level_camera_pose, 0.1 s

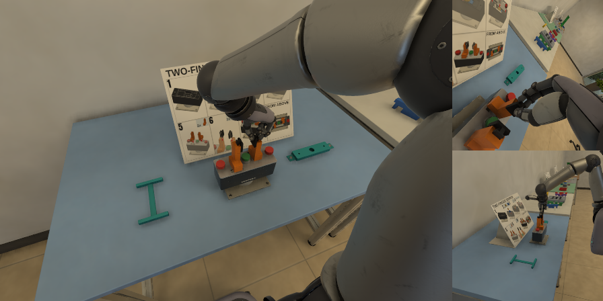R 75 351 359, 2 100 2, 93 -3 36, 9, tips 12 28 105, 20 50 105, 5 49 106, -9 36 47. Base. Head -20 49. Camera 538, 0 75 66, 100 0 0
R519588340502600502593497536009t500500500i500500500m500500500r500500500 B500500500 E500500

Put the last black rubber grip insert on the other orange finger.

R519590340502600502593497536000t500511497i499494498m500494497
